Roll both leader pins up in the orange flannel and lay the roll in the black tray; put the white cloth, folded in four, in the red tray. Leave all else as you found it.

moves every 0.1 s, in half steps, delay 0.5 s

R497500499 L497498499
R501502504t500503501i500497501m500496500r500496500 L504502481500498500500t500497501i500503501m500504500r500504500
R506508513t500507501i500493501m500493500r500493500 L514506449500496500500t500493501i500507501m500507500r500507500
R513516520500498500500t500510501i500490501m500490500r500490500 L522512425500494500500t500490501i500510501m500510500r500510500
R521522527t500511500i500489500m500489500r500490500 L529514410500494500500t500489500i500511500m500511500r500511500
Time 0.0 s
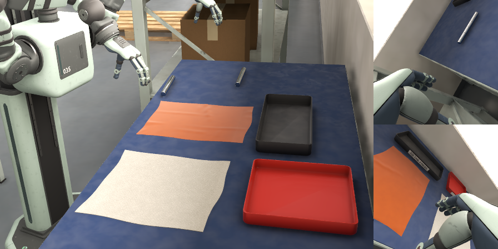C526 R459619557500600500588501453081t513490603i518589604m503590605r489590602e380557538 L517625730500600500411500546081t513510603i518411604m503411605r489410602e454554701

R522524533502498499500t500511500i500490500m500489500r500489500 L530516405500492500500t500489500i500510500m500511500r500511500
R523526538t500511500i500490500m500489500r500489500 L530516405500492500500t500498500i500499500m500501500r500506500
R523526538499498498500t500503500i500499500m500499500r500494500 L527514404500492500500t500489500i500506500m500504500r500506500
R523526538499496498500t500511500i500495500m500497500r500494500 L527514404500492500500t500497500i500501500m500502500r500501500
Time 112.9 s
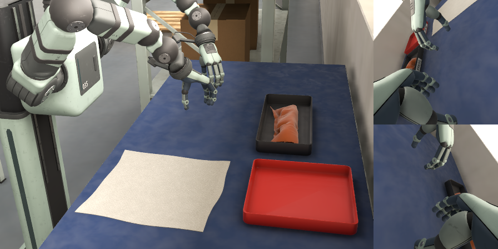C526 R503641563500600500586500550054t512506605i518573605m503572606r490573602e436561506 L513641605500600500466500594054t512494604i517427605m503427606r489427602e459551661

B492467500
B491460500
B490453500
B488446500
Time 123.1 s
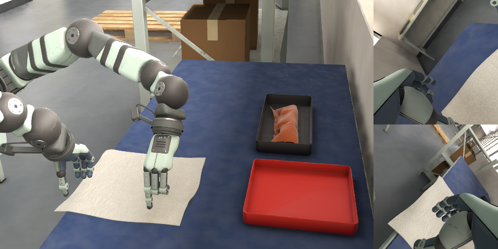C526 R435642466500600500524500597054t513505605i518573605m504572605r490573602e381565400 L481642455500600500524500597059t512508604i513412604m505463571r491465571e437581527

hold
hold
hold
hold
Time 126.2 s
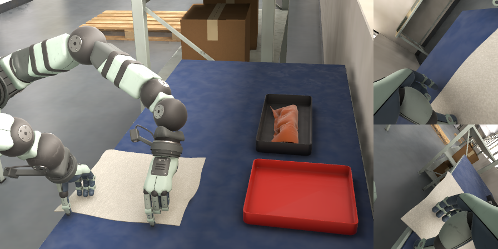C526 R434655466500600501523499597054t513505605i518573605m504572605r490573602e387570399 L480655454500600501523499597036t513494604i513428605m505464562r492466555e438585525

Rt500502500m499502500
hold
Rm499503501
Rt500503500
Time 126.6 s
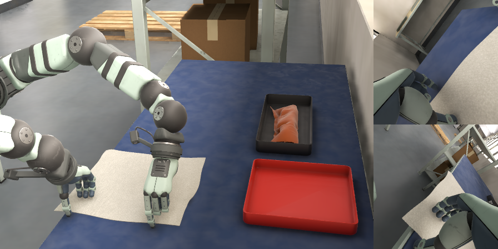C526 R434656466501600501523499597054t513505604i518572605m504571605r490573602e388571399 L480656454501600501523499597036t513494604i512427605m505464562r492466555e439586525

R498508501t500505500i500496500m500497500r500496500 Lt500496500i500503500
Rt500506500i500494500m500495500r500495500 L499508503t500495500i500505500
R499506503r500495500 L499508506
R499506503r500495500 Lt500495500
R499506503t500506500i500495500m500495500r500495500 L500508507t500495500
R501506504i500495500r500495500 L501508509t500495500
R499506506t500506500i500495500m500495500r500495500 L500508510t500495500i500501500
R499506506t500506500i500495500m500495500r500495500 L501508512t500495500
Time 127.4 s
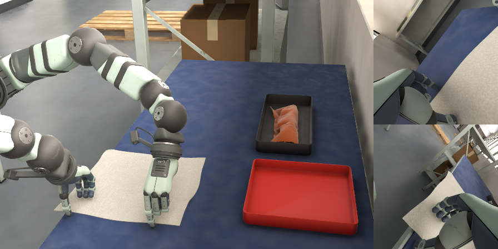C526 R434656467501600501523498597054t513505604i517571605m503571605r490570602e388571399 L480656454501600501523499597036t513494604i512428605m505464562r492466555e439586525

R500508507i500495500m500495500r500495500 L501508512i501501500
R500508507t500506500i500495500m500495500r500495500 L501508509t500496500i501501500
R500506507i500496500m500495500r500495500 L501508509t500497500
R500506507i500496500m500495500r500495500 L501508512t500497500
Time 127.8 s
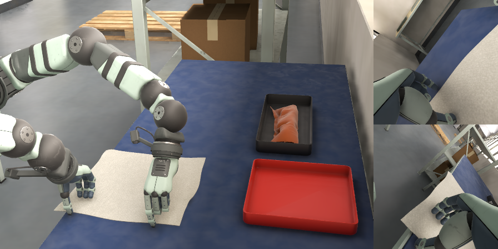C526 R434656467500600501523498597047t512508604i517568605m503567605r490564602e388571400 L480656455501600501523499597033t513491604i512428605m505464562r492466555e439586525

R500508507t500506500i500496500m500495500r500495500 L501508512t500497500
R500508507i500496500m500495500r500495500 L501508512t500498500
R500508507i500496500m500495500r500495500 L501508512t500498500
R500506507t501507500i500496500m500495500r500495500 L501508512t500498501
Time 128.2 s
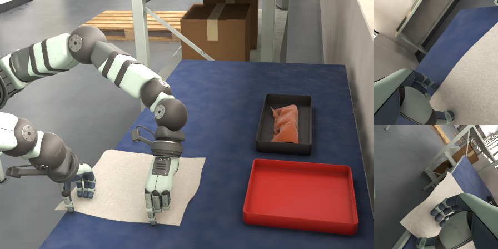C526 R435656469500600501523498597041t512509604i517564605m503562605r490558602e389571401 L480656456501600501523499597029t513487604i512426605m505464562r492466555e439585526

R500506507i500497500m500495500r500495500 L501508512
R500508507t501508500i500496500m500495500r500495500 L501510512t500499501
R500508507m500495500r500495500 L501510509t500499501
R500506507t501509500i500497501m500495500r500495500 L502510511t500499501
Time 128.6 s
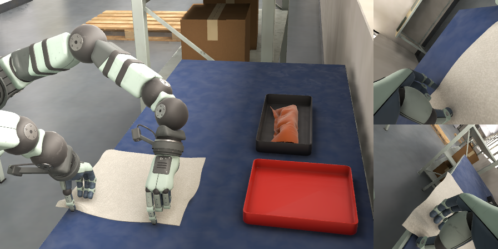C526 R435656470500600501523499597035t512510605i517558605m503556605r490552602e390570402 L481656458501600501523499597024t513481604i513425605m505464562r492466555e439585527

R501508509t501510500i500497501m500495500r500495500 L501510512i500501500
R501508509t501510499i500496500m500495500r500495500 L501508512t500500501
Rt500512499i500495500m500495500 Lt500500501
R501506504t500512499i500495500m500495500 L500510507t500500501
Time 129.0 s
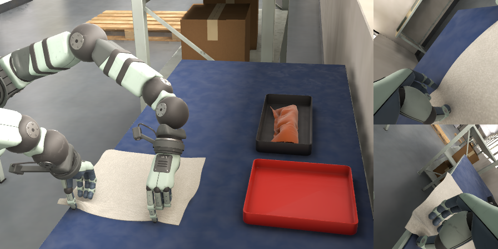C526 R435656471500600501523499597030t512511605i517554605m503552605r490546602e391570403 L481656459501600501523499597019t513477604i513426605m505464562r492466555e439584528

Rt500511499m500495500 Lt500499501
Rt501508500i500495500m500494500
Rt501507500i500495500m500495500 Lt500499501
Rt501508500i500495499m500500499 Lt500499500
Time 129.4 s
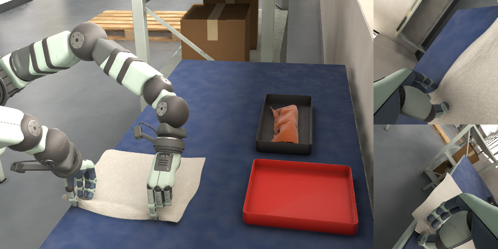C526 R436656472500600501523499597022t512514605i517549605m503547605r490540602e392570404 L481656460501600501523499597014t513472604i513426605m505464562r492466555e439584529

Rt501509498m501497498 Lt500498500
Rt502519494i499492497m501493497 L498510501t500498500
R500504500t503527489i499486494m501490496 L498506501t500500499i500504501
R499502503t503528487i499486493 L498504501498500501500t501490496i501515500m500500498r500500498
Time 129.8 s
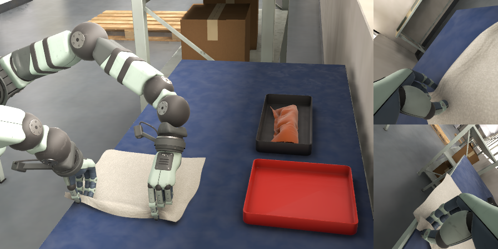C526 R436655473500600501523499597007t512524605i517544606m503542606r490539602e392570404 L481656461501600501523499597011t513468604i513426605m505464562r492466555e439584529

Rm501493496 Lt502481491i502524497m500500497
L498502504t502479490i502527495r500500497
Rt503528488 Lt501483492i502522494m500500497
Ri499486493 Lt501487495i502515495m500500497r500500498
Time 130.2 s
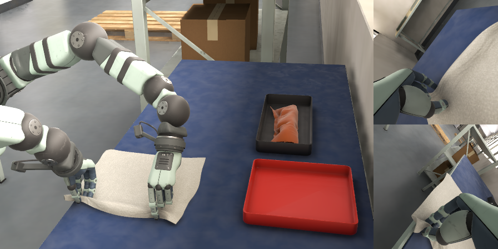C526 R436656473500600501523499597000t512527605i517540605m504539605r490539602e392570404 L481656461501600501523499597010t513468604i513427605m505464562r492466555e439584529

Lr500500498
Lt501487494i502517494m500500497r500500498
Lt501487494i502518494r500500498
Lt501486494m500500497r500500498
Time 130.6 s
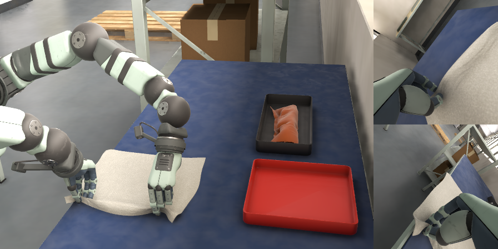C526 R436656473500600501523499597000t512528605i517540605m502537604r490538602e392570404 L481656461500600500523499597000t514455599i514444604m505464560r492466553e439584529

R498500501 Li502520493r500499498
Lt501485493m500500498r500499498
Li503522492m500500498
Lt502485492m500500498r500499499
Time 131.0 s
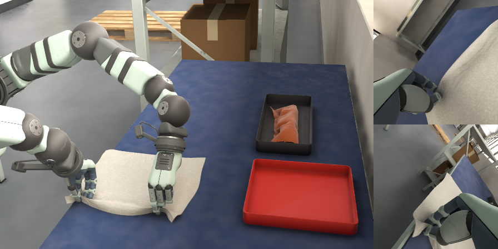C526 R436656473500600501523499597000t512528605i518539605m502537604r490538602e392570404 L481656461500600501523499597000t514452600i513443605m505463556r492466551e439584529

Lm500500498r500499499
R499500503 L498500501t502485492
R501486512 L498486508r500499499
R503468522 L502468518
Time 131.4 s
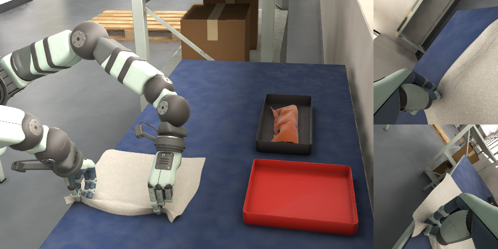C526 R436655473500600501523499597000t512529605i518539605m502537604r490538602e391570404 L481656461500600500523499597000t514450601i513441605m505462554r492465548e439584529

R506462534 L507458532t502485491i503525491
R507464546t504527488 L508460543
R511474555 L510472554
R514486563 L513484561
R516494569 L514492568
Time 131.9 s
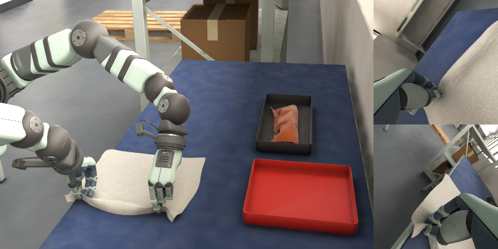C526 R436653474500600501523499597000t512529605i518539605m502538605r490538602e391569404 L482654462500600501523499597000t514450601i513441605m505461554r491464547e439583530

R516498569 L516496569
R513502569 L514500568
R514504568 L513504566
R513508566 L512508564
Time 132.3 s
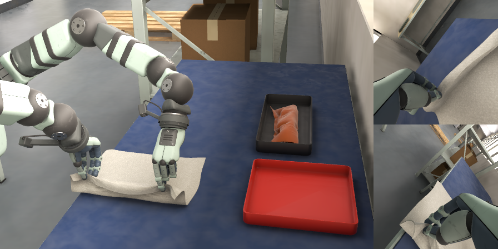C526 R439647484500600501523499597000t512529605i518539605m502538605r490538602e393566411 L484647472500600500523500597000t513450601i512441605m505461553r491464547e438578536

R513512561 L513512561
R511516555 L513516554
R508522548e529526539 L511520548
R508522540 L509522542
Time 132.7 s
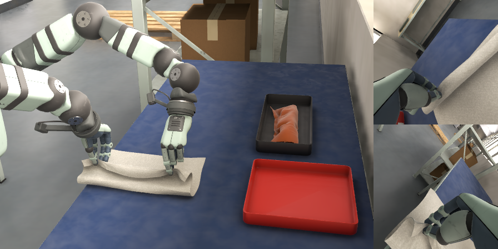C526 R442647500500600501523499597000t512529605i518539605m502538605r490538602e401565423 L488646487500600500523500597000t513450601i512441605m505461553r491464547e438576545

R507522536 L506522534
R503514522 L502514521
R500504507 L498504508
L497498499
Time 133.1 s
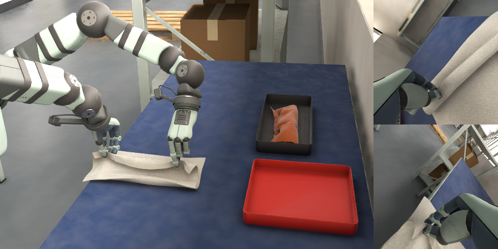C526 R446651514500600501523499597000t512529605i518539605m502538605r490538602e408569437 L491650501500600500523500597000t513450601i512441605m505461553r491464547e440577553

hold
hold
hold
R496500498 L496500498
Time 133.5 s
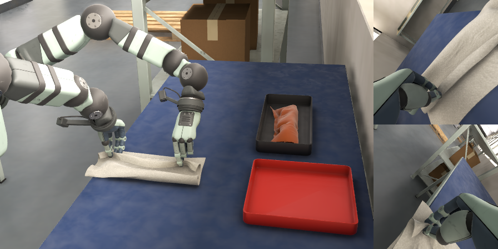C526 R447654520500600501523499597000t512529604i518539605m502538605r490538602e411572441 L492654507500600500523500597000t513450601i512441605m505461553r491464547e440579555

R497500495 L497498495
hold
L496498498
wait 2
R498500501
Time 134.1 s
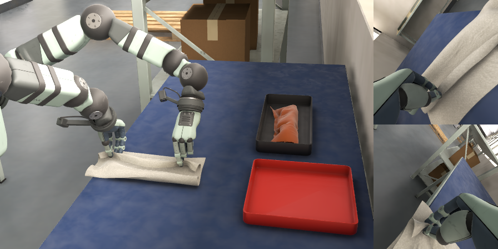C526 R447654520500600501523499597000t512529604i518539605m502538605r490538602e411572441 L492654507500600500523500597000t513450601i512441605m505461553r491464547e440579555

Rt503520492i499492496m501499498r499504500 L497498499t502493496i504520493m500501501r500501502
R498498501t501505497i500506500m500509500r499515502 L498498501t500513503i502510498m500501503r500501504
R498498501t501493500i500516502m501518501r499517501 Lt500527504i501502500m500501505r500503506
Rt501489500i499518501m500518501r500515499 L498498501t499526503i499500500r500501505
R498498504t500488501i499516500m501513500r501508499 L498498504t499523501i499496501r500501505
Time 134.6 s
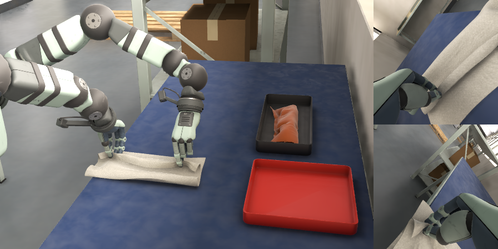C526 R447654519500600501523499597000t512529604i518539605m502538605r490538602e411572441 L492654506500600500523500597000t513450601i512441605m505461553r491464547e440579555

R502498518t500494501i499507499m501506500r501505499 L502498518t499511500m500500502
R505498533 L505498533t499504500m500500502
R508500540 L508500540
R508498540 L508498540m500500502
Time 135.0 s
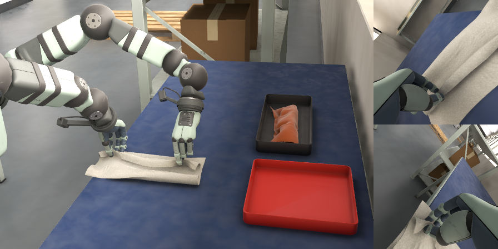C526 R447654520500600501523499597002t512531603i519545605m502546605r489550604e411572442 L492654507500600500523500597000t514460603i513445605m505462556r492465550e440579555

R507498539 L508498540
R507498539 L507496539
R507496539 L507496539m500500501
R507490536 L506490537m500500501
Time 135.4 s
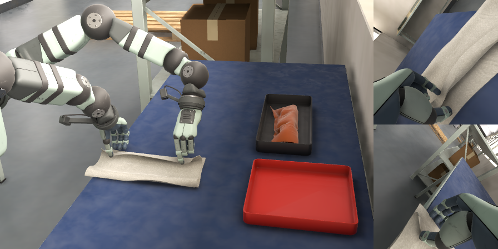C526 R448654524500600501523499597027t513519605i518559605m504559605r489559602e412573445 L493654510500600500523500597016t513481604i512441606m505463559r492466555e440579558

R505468525 L505468528
R501446512 L502444518502498499500
R496438493500510500500 L500438514502490499500
R493442478500520500500 L498444516500480500500
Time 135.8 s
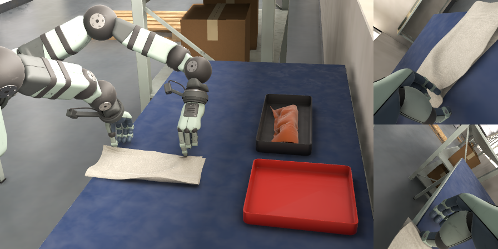C526 R451654534500600501523499597027t513520605i518559605m504559605r490559602e413576455 L496653521500600500523500597016t512480604i512441606m505463561r492466555e440581563

R490448471500528500500 L502448521498472501500
R491452465500534500500e477464470 L505450525500466500500
R490458468497530499500e479472473 L503458522500470500500
R491466472497522499500e482478483 L501466516500478500500
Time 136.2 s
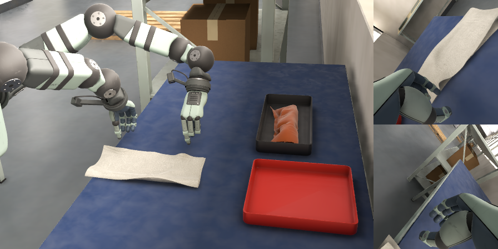C526 R452646539500600501524499597027t513520605i518559605m504559605r490559602e410572457 L498645527501600501522499598015t512480604i512441606m505463562r492466555e438578567

R494482485500512500500e490488492 L500482507500488500500
L498494501
hold
L497498499
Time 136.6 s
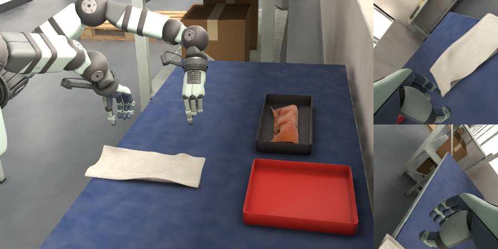C526 R451636533500600501542499591027t513520605i518559605m504559605r490559602e406565453 L499636531500600500503500600015t512480604i512441606m505463562r492466555e434572570

R497498495500502500500t500499500i500501500m500501500r500501500 L495498496500498500500t500501500i500499500
R500498478504510499500t500496500i500504500m500505500r500505500 L487500485496490501500t500505500i500496500
R506500459509520499500t500492500i500508500m500508500r500508500 L479500473492480503500t500508500i500493500
R511504444512526499500t500489500i500510500m500510500r500510500 L473500463491474504500t500511500i500490499
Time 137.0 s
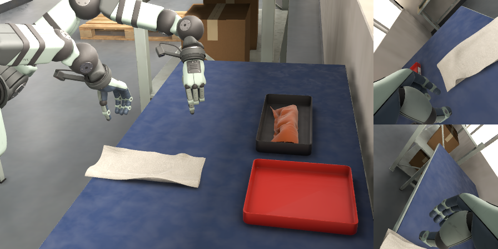C526 R450632530500600500552500586027t513520605i518559605m504559605r490559602e403562450 L499631534500600500492500600015t512480604i512441606m505463562r492466555e431569572

R511504437512530499500t500488500i500511500m500511500r500511500 L468502456489472505500t500511500i500489499
R509504438513530498500t500488500i500511500m500511500r500511500 L468504456489470505500t500512500i500488500e478482510
R510504440513530498500t500489499i500511500m500511500r500511500 L469504458489468505500t500512500i500489500e478484510
R512504439513532501500 L469504458486470505500e482484505
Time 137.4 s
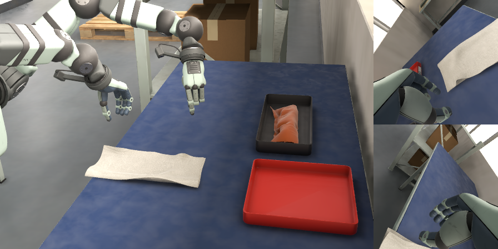C526 R450632528500600501555499584029t513519605i518560605m504560605r490561602e403562448 L498632532499600499489501599017t512481604i512440606m505463562r492466555e430568572

R511504437513532501500t500496500 L469504458486470505500e484484501
R511504437513530498500t500498500 L469504458489470505500e484486498
R511504437513530498500 L468504456489470505500
R509504438513530498500 L468504456489470505500
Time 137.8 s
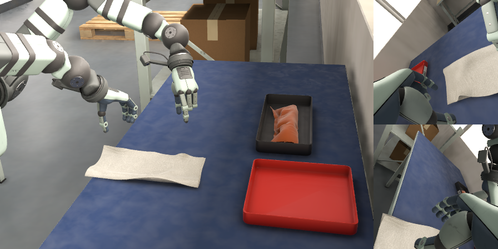C526 R453633516502599510571491570055t513506605i518573605m504573605r489574602e402561436 L492632523497599490468508594036t512494605i512427605m505463562r492466555e424562573

R510504440512530499500 L469504458489470505500
R510504440513532501500 L468504456487470506500
R511504437514532500500 L466506458487468506500
R511504437513530498500 L469504458489468505500
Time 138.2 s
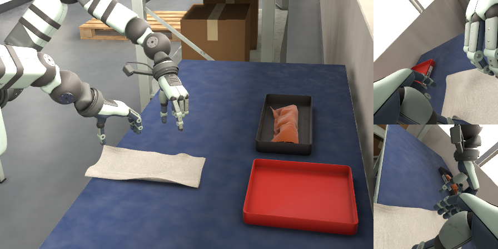C526 R456634501507598521587484547070t512498604i518580605m504580605r489581602e398563422 L485634513497598479444515581049t512503604i512420605m505463562r492466555e419558574

R510504440512530499500 L468504456489470505500
R510504440512530499500e490516468 L468506459489470505500
R510504440513530498500 L469506461489470505500
R510504447512528499500 L473504463489474505500
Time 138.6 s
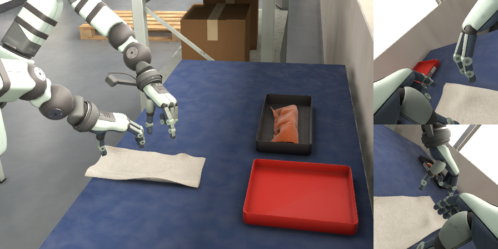C526 R459635489511596527595481526070t512498604i518580605m504580605r489581602e396564416 L480635504498596471428519567049t512503604i512420605m505463562r492466555e417555572

R507504457509524499500 L477502470491478504500
R501500477 L484502484494486502500
R500498493502504499500
hold
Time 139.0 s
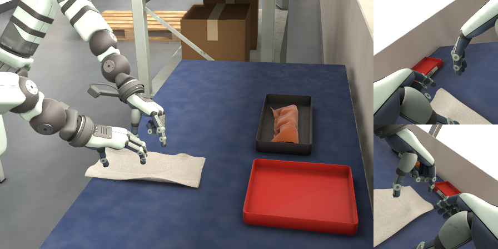C526 R462637474520592534598479499070t512498604i518580605m504580605r489581602e392567406 L472636494503592461412521543049t512503604i512420605m505463562r492466555e414551563

R499500503
hold
hold
R497498502
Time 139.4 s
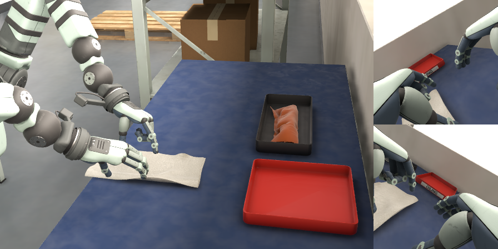C526 R463637467525590536596479484070t512498604i518580605m504580605r489581602e390568404 L469637488506590457407521530049t512503604i512420605m505463562r492466555e413549557

R498498504 L498498501
hold
R498498501
hold
hold
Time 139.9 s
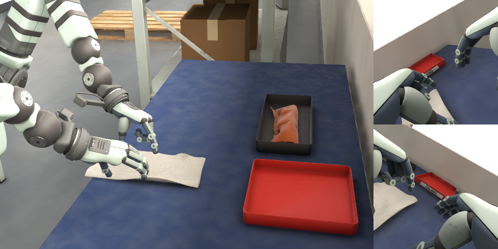C526 R464637467526590536596479484070t512498604i518580605m504580605r489581602e390568404 L469637488506590457407521530049t512503604i512420605m505463562r492466555e413549556

B497502500
B489507500
B477515499
B466522499
B457528499
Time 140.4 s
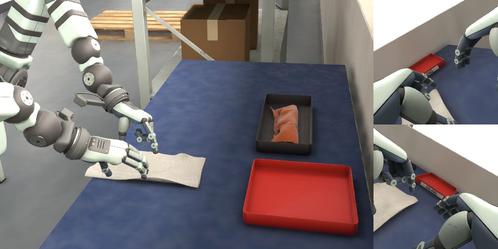C526 R464637467526590536596479484070t512498604i518580605m504580605r489581602e390568405 L469637488506590457407521530049t512503604i512420605m505463562r492466555e413549557

R494496506498500501500 B452531499
B450532499
R502502499 B451531499
R502502499 B455528499
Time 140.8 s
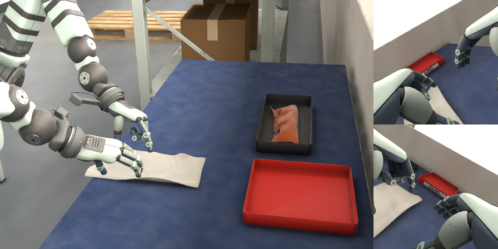C526 R459638472526590536596479483070t512498604i518580605m504580605r489581602e386568409 L464637493506590457407520530049t512503604i512420605m505463562r492466555e408549561

B462524499
B472518499
B483511500
hold
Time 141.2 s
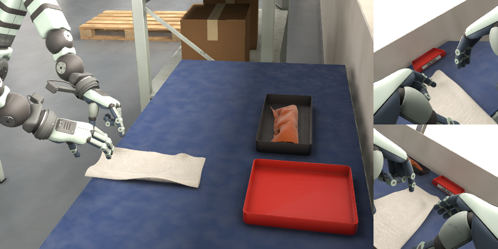C526 R440637491525590535596479483070t512498604i518580605m504580605r489581602e369568426 L445637512506590457407521530049t512503604i512420605m505463562r492466555e392549578

hold
hold
hold
hold
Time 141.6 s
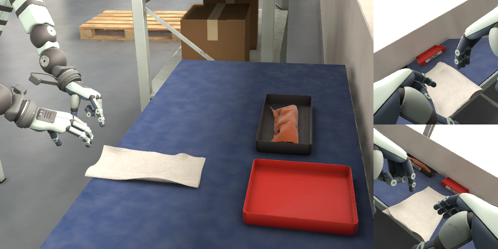C526 R428637504526590535596479483070t512498604i518580605m504580605r489581602e355568441 L433636525506590456407521530049t512503604i512420605m505463562r492466555e379549593

hold
hold
hold
hold
